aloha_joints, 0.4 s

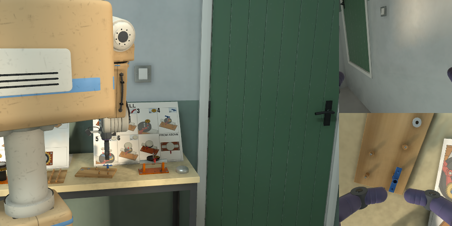R joints 11 3 17 84 -3 -95 9, 362 -385 63, 0 -1 -100, 92 -40 0, 18, tips 0 -17 130, 0 17 131. L joints 19 68 23 121 -52 42 0, 347 255 617, 32 -94 -7, 94 32 -4, 126, tips 0 75 146, 0 -74 147. Torso joints 707. Base. Camera -893 153 553, 81 -55 -21, -57 -82 1
[0.335, 1.180, 0.403, 2.106, -0.904, 0.729, 0.001, 1.00, 0.000, 0.075, 0.146, 0.000, -0.074, 0.147, 0.188, 0.059, 0.305, 1.475, -0.060, -1.666, 0.157, 0.15, 0.000, -0.017, 0.130, 0.000, 0.017, 0.131, 0.707, 0.000, 0.000, 0.000]

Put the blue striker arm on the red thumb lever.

[0.335, 1.181, 0.401, 2.105, -0.904, 0.729, 0.001, 1.00, 0.000, 0.075, 0.146, 0.000, -0.074, 0.147, 0.194, 0.056, 0.324, 1.397, -0.063, -1.593, 0.142, 0.15, 0.000, -0.018, 0.130, 0.000, 0.018, 0.131, 0.707, 0.000, 0.000, 0.000]
